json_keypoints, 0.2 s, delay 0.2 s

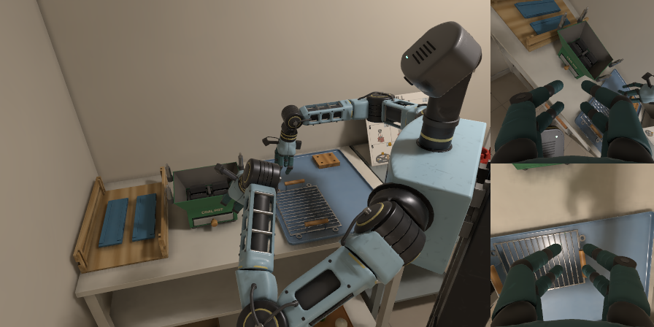R 551 -238 151, 17 3 -98, 59 -80 8, 30, tips 19 -23 131, 19 23 131, -19 23 131, -19 -23 131. L 489 144 306, 63 -34 -70, 1 -90 44, 25, tips 19 20 131, 19 -20 131, -19 -20 131, -19 20 131. Base. Camera 13 742 897, 49 -68 -54, -83 -55 -6
{"right": {"points": [530.2, -241.7, 269.6, 536.0, -218.2, 149.5, 565.2, -258.0, 153.3], "thumb": [18.7, -22.7, 131.0], "index": [18.6, 23.0, 130.8], "middle": [-18.6, 23.0, 131.1], "ring": [-18.6, -22.6, 131.1]}, "left": {"points": [414.3, 184.8, 390.3, 489.6, 124.0, 316.1, 489.3, 164.0, 296.4], "thumb": [18.6, 20.3, 130.7], "index": [18.6, -20.4, 130.5], "middle": [-18.6, -20.4, 130.5], "ring": [-18.6, 20.4, 130.5]}, "base": [0.0, 0.0, 0.000]}

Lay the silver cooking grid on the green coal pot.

{"right": {"points": [527.4, -302.7, 211.0, 510.8, -284.8, 90.9, 545.9, -320.6, 91.2], "thumb": [18.7, -22.9, 131.0], "index": [18.6, 23.4, 130.9], "middle": [-18.6, 23.5, 130.7], "ring": [-18.6, -22.7, 130.9]}, "left": {"points": [411.9, 80.3, 334.0, 477.6, 23.3, 247.7, 465.2, 65.7, 224.6], "thumb": [18.6, 22.7, 131.3], "index": [18.6, -23.3, 131.4], "middle": [-18.6, -23.3, 131.4], "ring": [-18.6, 23.3, 131.4]}, "base": [0.0, -0.1, 0.000]}
